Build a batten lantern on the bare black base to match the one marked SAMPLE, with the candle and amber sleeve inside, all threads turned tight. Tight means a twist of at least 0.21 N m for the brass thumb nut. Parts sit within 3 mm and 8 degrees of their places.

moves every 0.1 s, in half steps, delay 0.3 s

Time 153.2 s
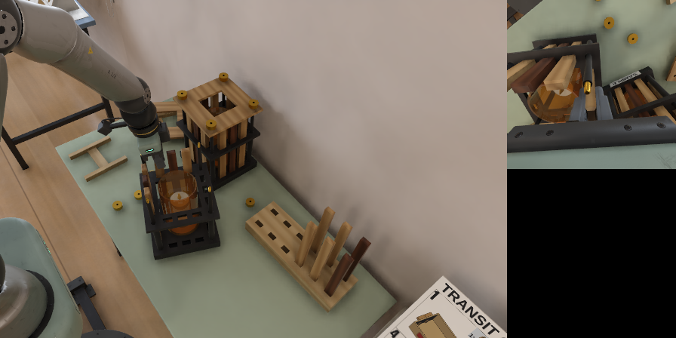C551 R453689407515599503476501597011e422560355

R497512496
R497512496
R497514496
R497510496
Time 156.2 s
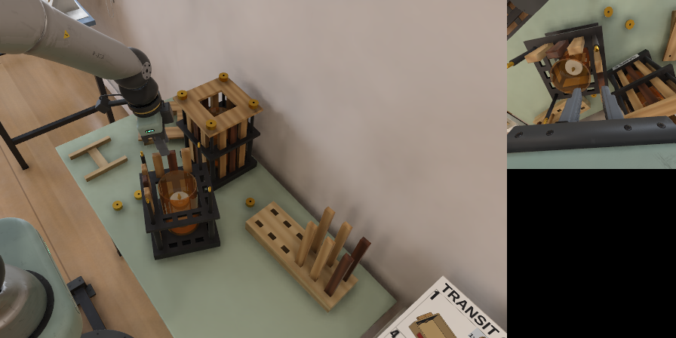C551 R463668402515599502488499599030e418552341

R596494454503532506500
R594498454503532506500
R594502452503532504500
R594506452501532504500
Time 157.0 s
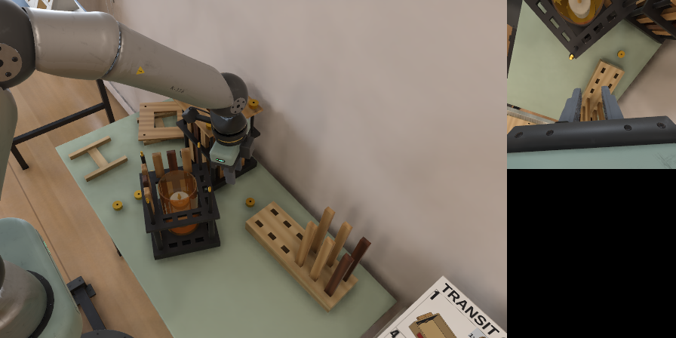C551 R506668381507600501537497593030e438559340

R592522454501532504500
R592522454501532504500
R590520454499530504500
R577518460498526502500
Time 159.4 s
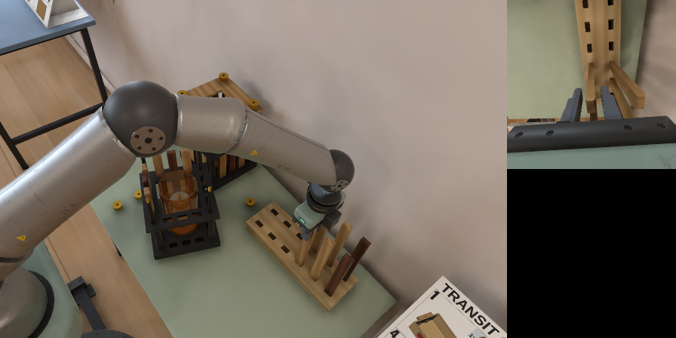C551 R546690361500600501574500567011e470586342

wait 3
R500496500
R500476500
R500454500
R500432500
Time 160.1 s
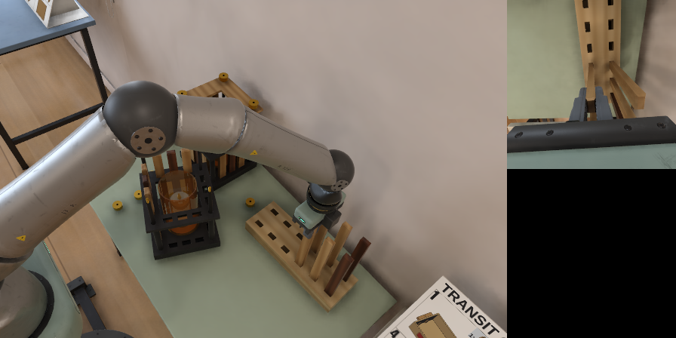C551 R546690361500600500574500567011e470586342

R496416503500502500500
R475412512500506500500
R455418521500510500500
R439422525498512500500
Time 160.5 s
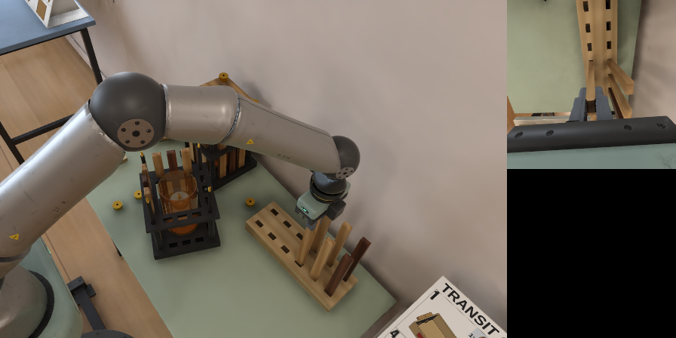C551 R545676361500600500575500566011e465580341

R431426528498514502500
R426430533500516502500
R426430533500516500500
R426430531500516500500
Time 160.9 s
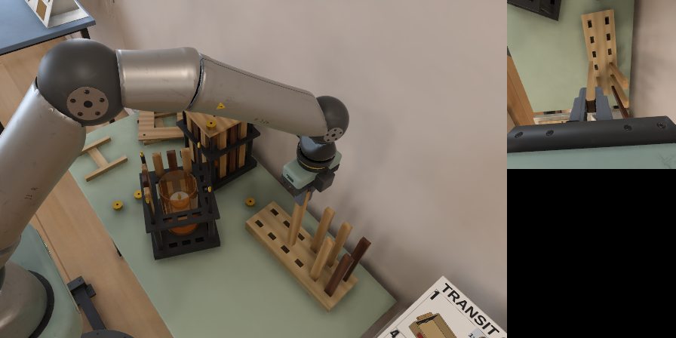C551 R533658367500600500581500559011e452568341

R426430533500516502500
R428430533500516502500
R428430531500516500500
R426430531500516500500
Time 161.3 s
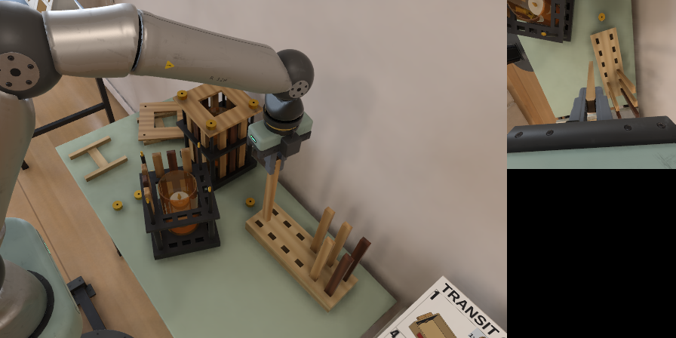C551 R516643374500600500587500548011e437558339

R426432533500516502500
R424438535500516502500
R424448533500516500500
R435474528498514500500
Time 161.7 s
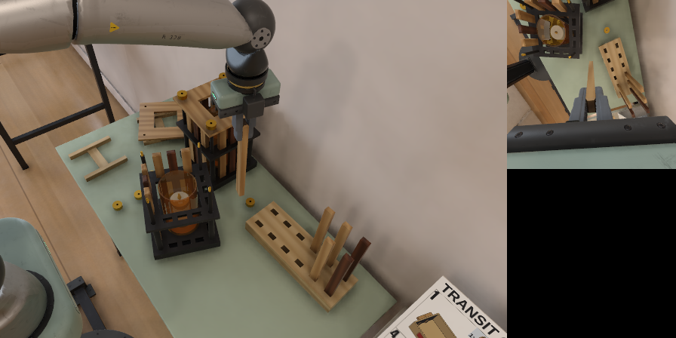C551 R500627381500600500593500537011e424552334

R453506521498510502500
R475550512500506502500
R492582503
R498596502
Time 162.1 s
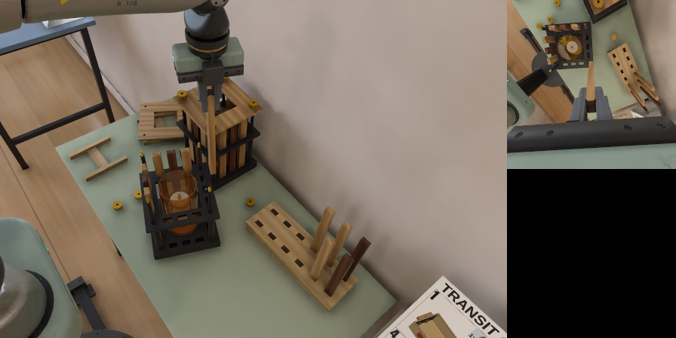C551 R486621388500600500596500527011e417549331

R500596502
R500576500
R500552500
R500526500
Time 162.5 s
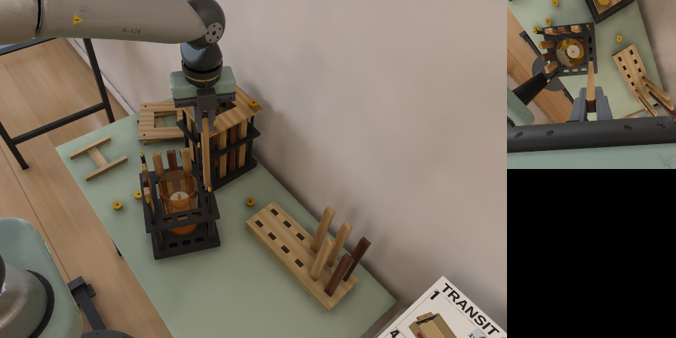C551 R484641388499600500597501526011e419551335

hold
hold
hold
R500512498500502500500
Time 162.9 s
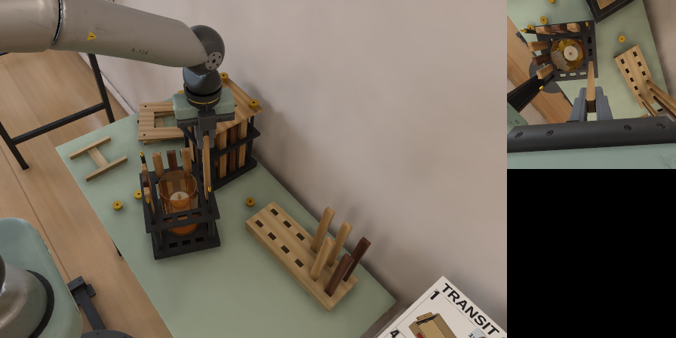C551 R485649388500600500597500526011e421552337

R499524496500504500500
R500526498
R500528500
R500544500
R500560500
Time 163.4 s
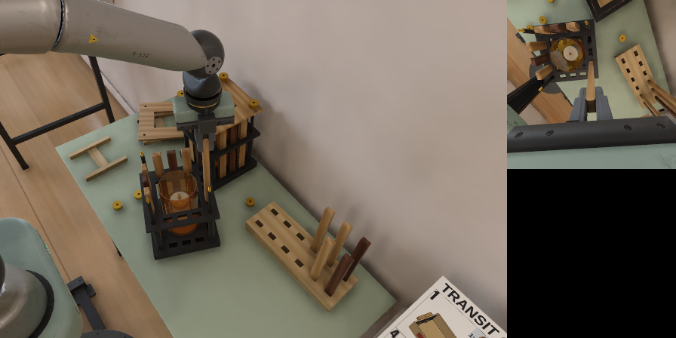C551 R485652388500600500597500524011e422552338

R500574500
R500580500e532520526
R500582500
R500580500
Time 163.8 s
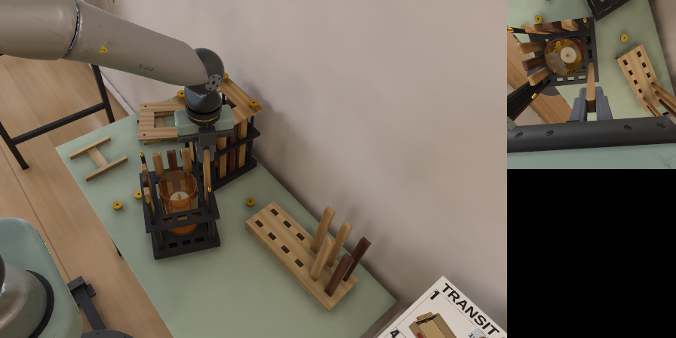C551 R484663388500600500597500524011e425555343

R500566500
R500548500
R500534498
R500526500500500500511
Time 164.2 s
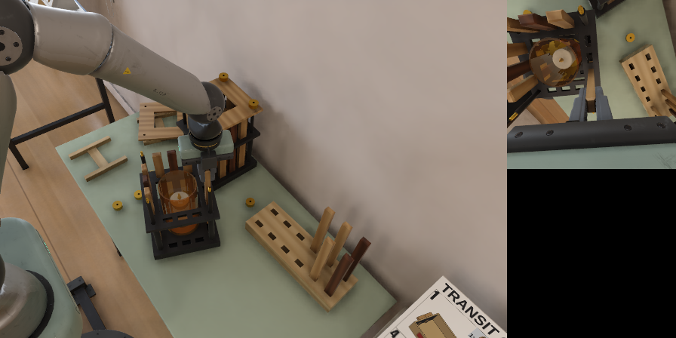C551 R485681388499600500597501524011e433561349

R500514500
hold
hold
hold
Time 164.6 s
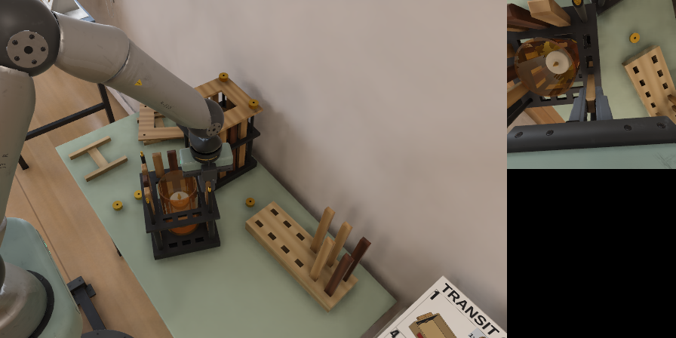C551 R484688388499600500597501524022e435563352

hold
R500480500
R500456500
R500434498
R502420498500500500508
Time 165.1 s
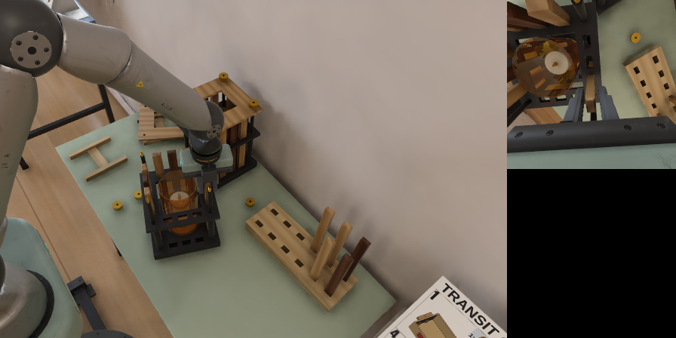C551 R484688388499600500597501524022e434562351

R513426494500498500500
R528446484500496500500
R556472468500492500500
R580492454500486500500
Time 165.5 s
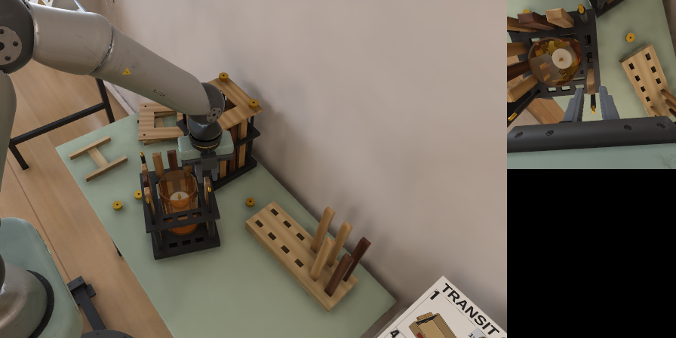C551 R485672388500600500597500525030e428557345

R589508448500484500500
R591514448500484500500
R591514448500484500500
R593512446500484500500
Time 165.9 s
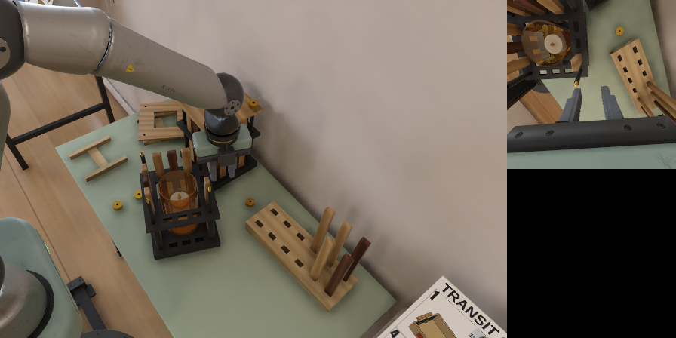C551 R499667379500600500595500532030e435558342

R591512446500484498500
R589514446500484498500
R591514448500484500500
R591514448500484500500
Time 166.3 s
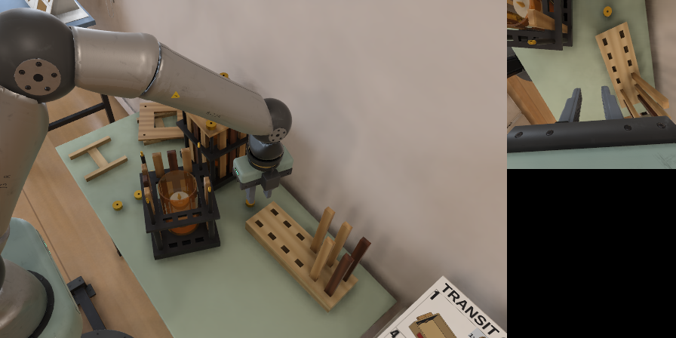C551 R519670367499600500590500544030e449565340

R591514448500484498500
R591512446500484498500
R589512446500484500500
R584512451500484500500
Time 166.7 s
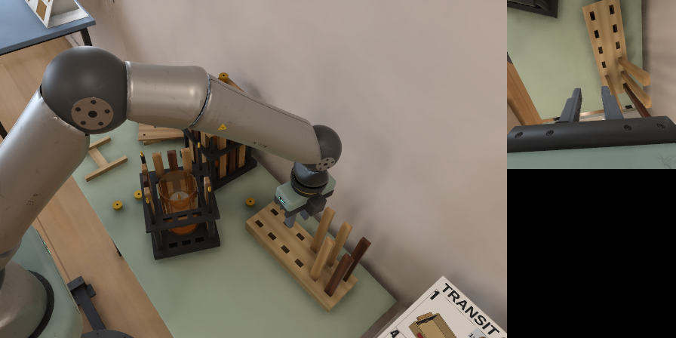C551 R540673356499600500584500555030e463575337

R567512462500488498500
R545508473500492498500
R522502487
hold
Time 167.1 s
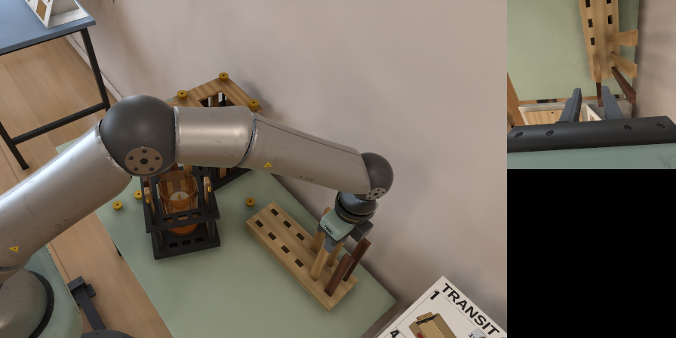C551 R559676344499600500576501565030e476588331

hold
R500516502
R502534502
R502548502
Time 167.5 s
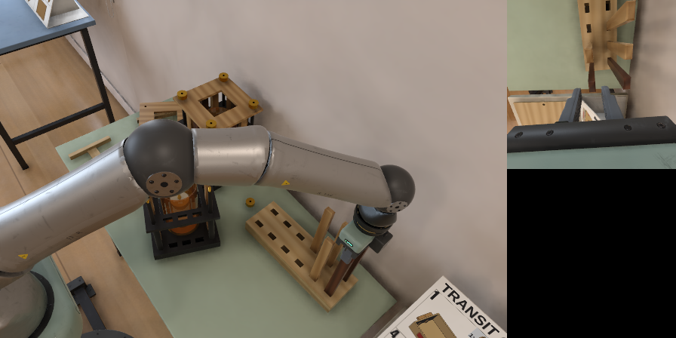C551 R563677342500600500575500567030e477591330

R502552500
R500546500
R500532500
R498514500
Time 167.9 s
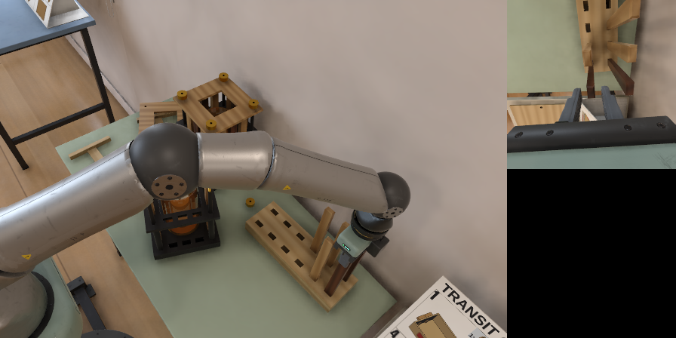C551 R563684342500600500575500567030e480595331

R500504500
hold
R500500500502500500470
hold
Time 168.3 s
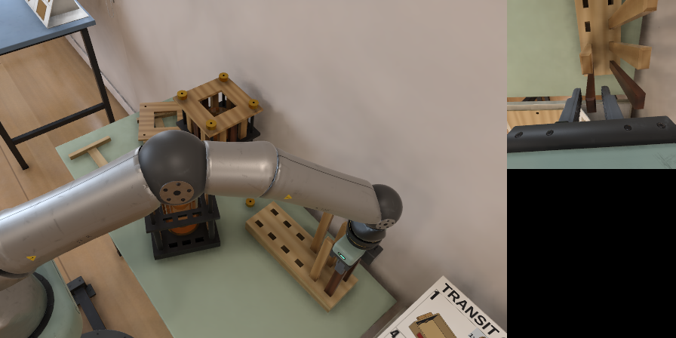C551 R563690342500600500575500567030e481596331

R500500500500500500500
R500500500
hold
hold
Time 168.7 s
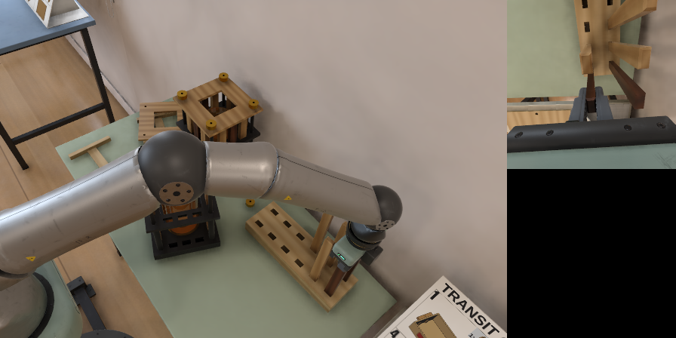C551 R563690342500600500575500567011e481596331

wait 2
R500496500
R500478500
R500454500
R500430500
R495416497
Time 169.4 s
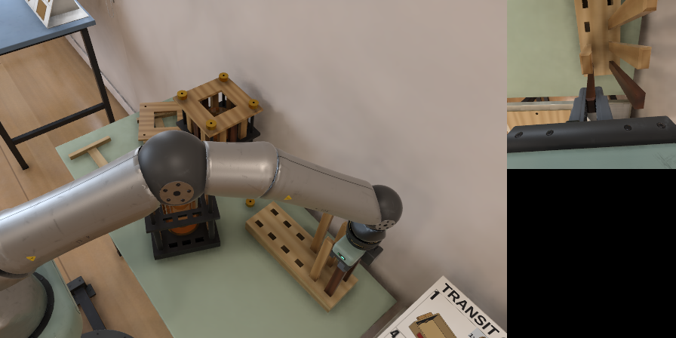C551 R563690342500600500575500567011e480595331

R480422487500504500500
R461436480500506500500e461440483
R449452485500506500500e456438486
R441462497500508502500
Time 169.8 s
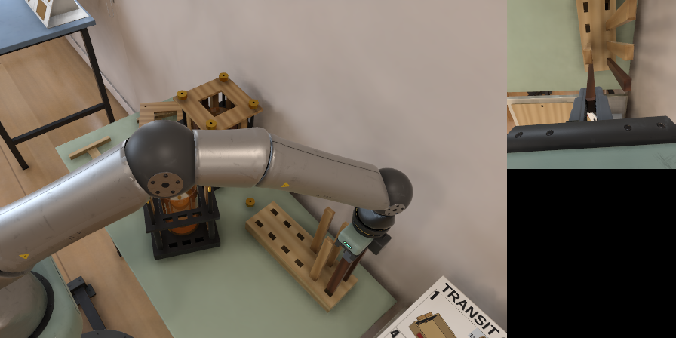C551 R562674341500600500575499566011e475587330

R434464522500510502500
R428458545498510500500
R430456561498512500500
R436456570500512502500
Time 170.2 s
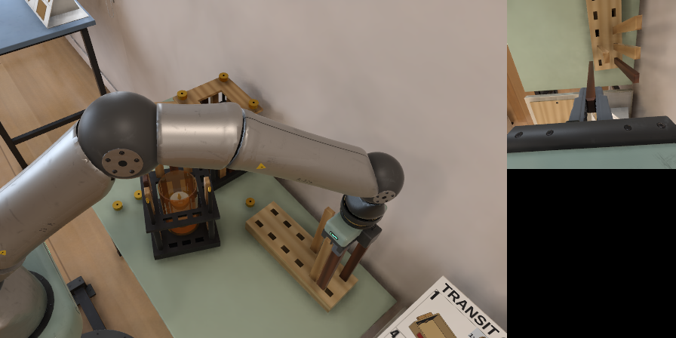C551 R549662341500600501579499561011e464573328

R440458573500512502500
R440456575500512500500
R443454577500512500500
R445456577500512502500
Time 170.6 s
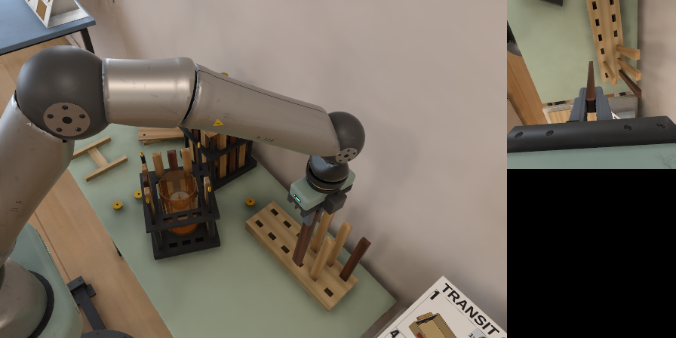C551 R536654354500600500584500554011e451564334

R443458577500512502500
R438456576500512500500
R436454572500512500500
R433456568500512500500
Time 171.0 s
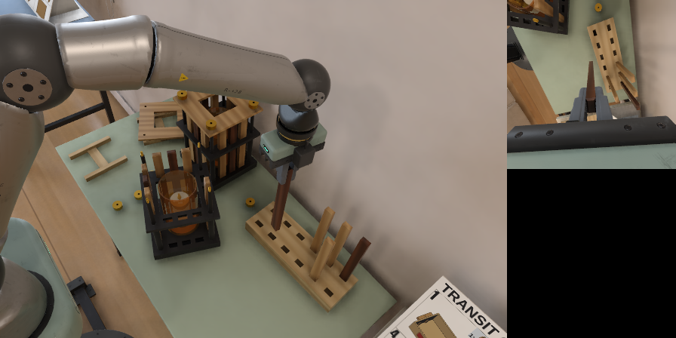C551 R523644371500600500589500546011e441560338

R428456563500512500500
R423458556500510500500
R422458546500510502500
R420462536502512502500
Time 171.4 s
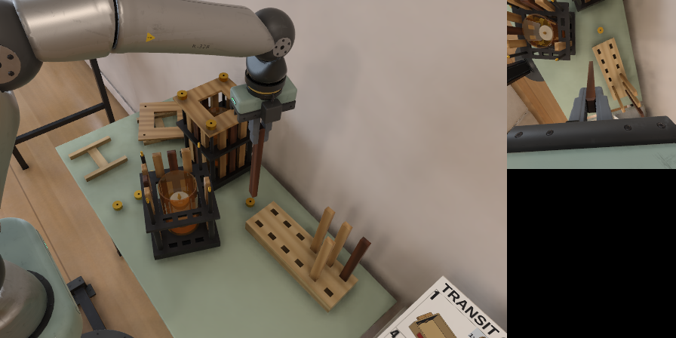C551 R508634387500600500593500537011e431556340

R423474523500510500500
R431492512500508500500
R456526504
R480556501500502500500
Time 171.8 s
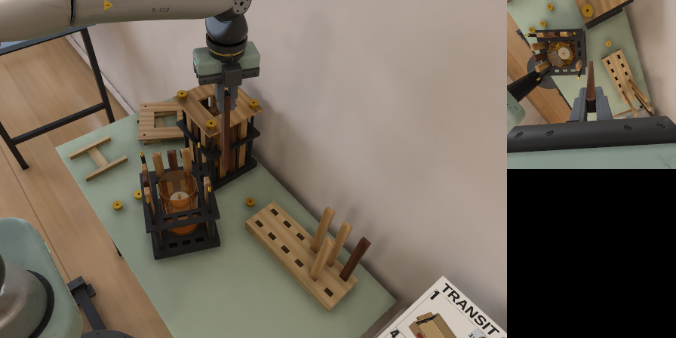C551 R490626396500600500596500529011e422552337

R494580501
R500590500
R502576500
R500552500
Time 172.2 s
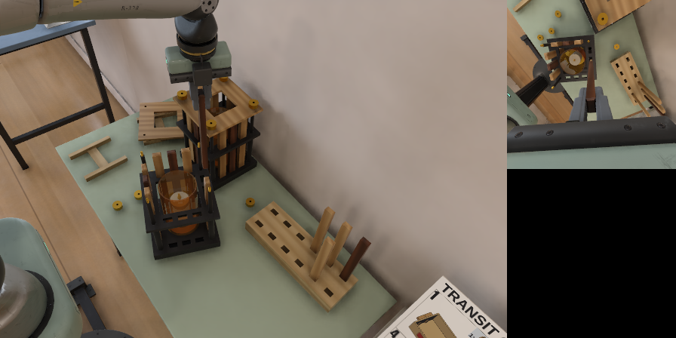C551 R482633397500600500596499526011e420551336

R498526500
R500506500
hold
hold
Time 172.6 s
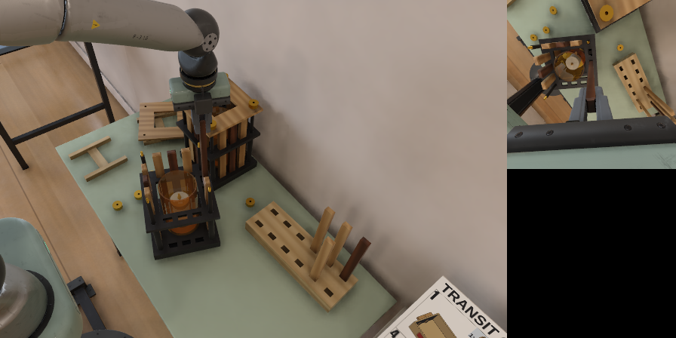C551 R482648397500600500596500526011e422553340

R500512498
R499524496
R499528496
R500528498
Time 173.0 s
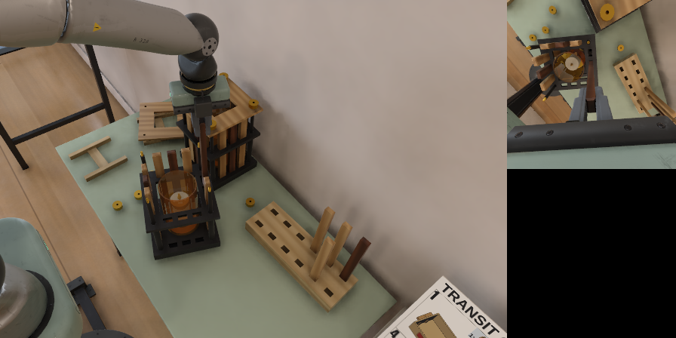C551 R482649397501600500596499526011e422553340

R500542500
R500560500
R500572500
R500580500
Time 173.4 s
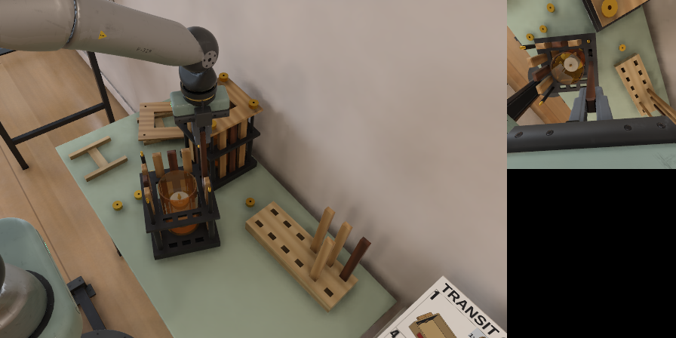C551 R482657397500600500596500526011e424554342

R500584500
R500582500e535526529
R500566500
R500550500
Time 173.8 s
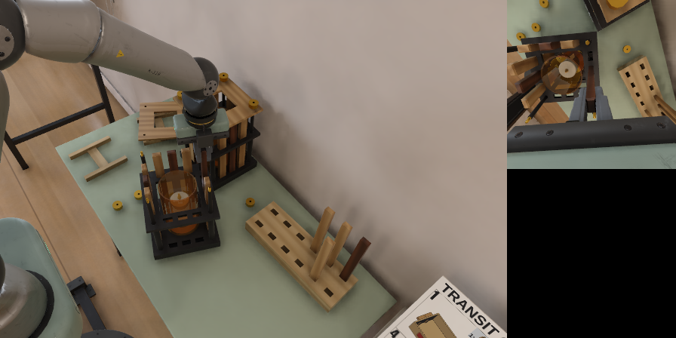C551 R482675397500600500596500526011e430559349

R498536500
R500526500500500500511
hold
R500502500
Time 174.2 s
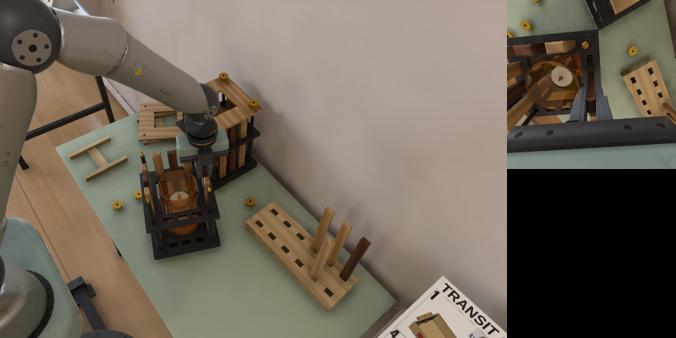C551 R482687397500600500596500526011e435564354

R500500500
hold
hold
hold
R500482500
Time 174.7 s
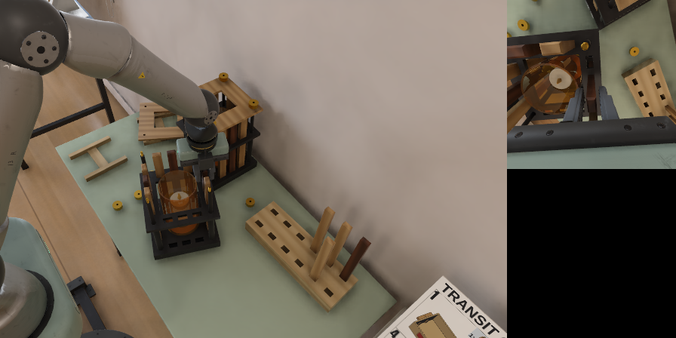C551 R482688397500600500596500526022e435564354

R500460500
R500440500
R504430497500500500508
R523440491500496502500
R546458485500492502500
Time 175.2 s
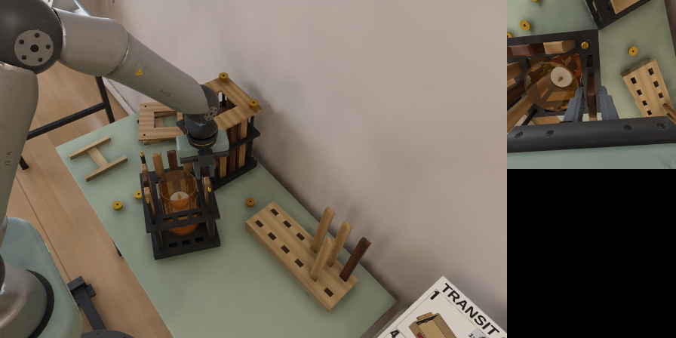C551 R482682397500600500596500527022e432561351

R571482477500488500500
R589498471500484500500
R596506468498484500500
R598510467500484500500
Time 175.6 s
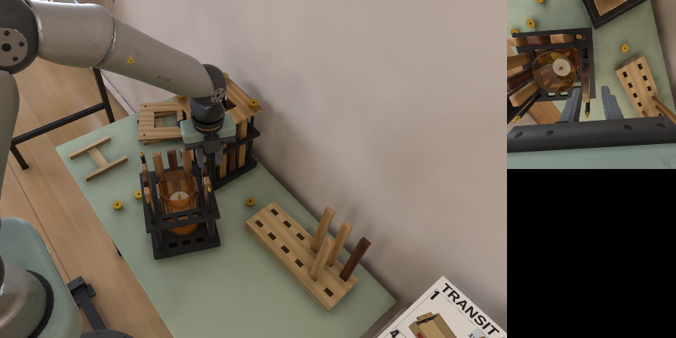C551 R489671394500600501595500531030e434560347

R598510467500482500500
R598510467500482498500
R597510470500482498500
R596510468500482500500
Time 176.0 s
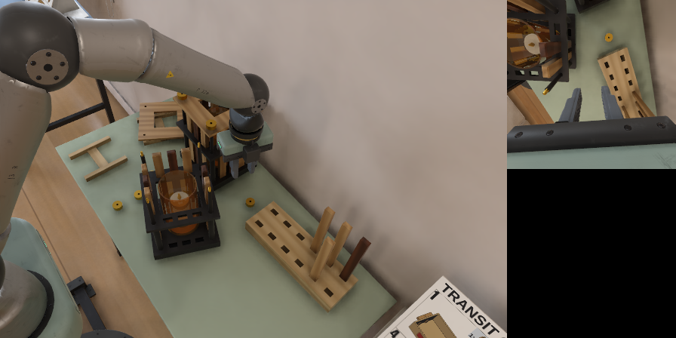C551 R511672387499600500590500543030e447567347

R596510468500484500500
R597510470500484498500
R595510470500484498500
R588510469500484500500
